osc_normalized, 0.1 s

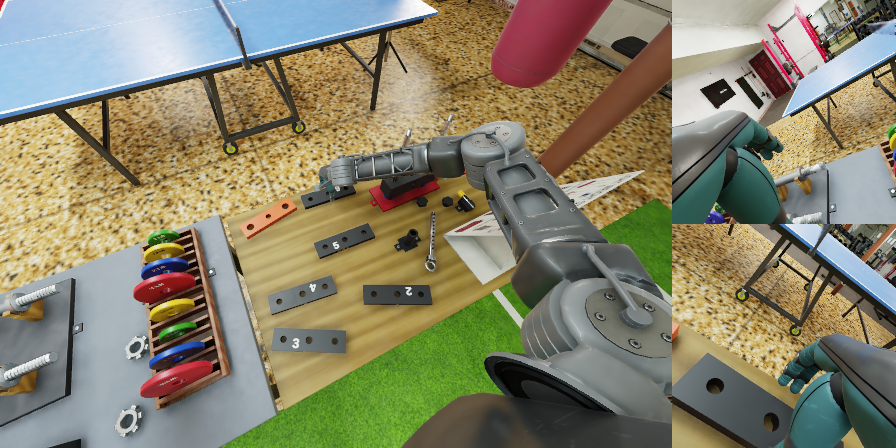R 623 -424 38, 0 0 -100, 91 -40 0, 69, tips 15 6 125, 24 89 126, 7 89 126, -10 40 67. L 499 341 366, 39 -1 -92, -92 0 -39, 96, tips 15 12 123, 21 -106 124, 4 -106 125, -13 -107 122. Base. Head -45 60. Camera 207 -47 760, 35 -35 -87, -71 -71 0

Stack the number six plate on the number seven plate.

[-0.001, -0.003, -0.040, 0.000, 0.000, 0.000, -0.18, 0.007, 0.086, 0.002, -0.007, -0.031, 0.001, 0.000, -0.049, -0.006, 0.000, 0.000, -0.016, 0.000, 0.000, 0.000, 0.000, 0.000, 0.000, -1.00, 0.000, 0.000, 0.000, 0.000, 0.000, 0.000, 0.000, 0.000, 0.000, 0.000, 0.000, 0.000, 0.000, 0.000, 0.000, 0.000, 0.000]
